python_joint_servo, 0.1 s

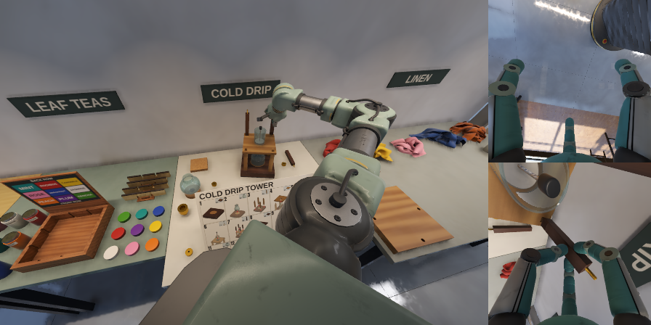R joints 96 101 -98 93 72 -74 83, 358 -788 290, 35 -59 -73, 36 -63 69, 14, tips 0 -12 145, 15 8 146, -15 8 146. L joints 110 26 68 127 33 109 79, 95 538 374, 0 0 -100, 0 -100 0, 142, tips 0 82 147, 71 -41 147, -71 -41 147. Torso joints 416. Base. Head -57 43. Camera 69 -71 696, 40 -61 -69, -84 -55 0
right.servo_j([1.672, 1.760, -1.704, 1.626, 1.262, -1.299, 1.446])
right.gripper.move(0.014)
right.move_thumb(0.000, -0.012, 0.145)
right.move_index(0.015, 0.008, 0.146)
right.move_middle(-0.015, 0.008, 0.146)
left.servo_j([1.921, 0.447, 1.178, 2.210, 0.569, 1.901, 1.383])
left.gripper.move(0.142)
left.move_thumb(0.000, 0.082, 0.147)
left.move_index(0.071, -0.041, 0.147)
left.move_middle(-0.071, -0.041, 0.147)
torso.move(0.416)
base.move(0.000, 0.000, 0.000)
head.move(-0.991, 0.755)

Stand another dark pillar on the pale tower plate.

right.servo_j([1.660, 1.759, -1.724, 1.625, 1.241, -1.268, 1.457])
right.gripper.move(0.000)
right.move_thumb(0.000, -0.011, 0.145)
right.move_index(-0.004, 0.005, 0.137)
right.move_middle(0.004, 0.005, 0.137)
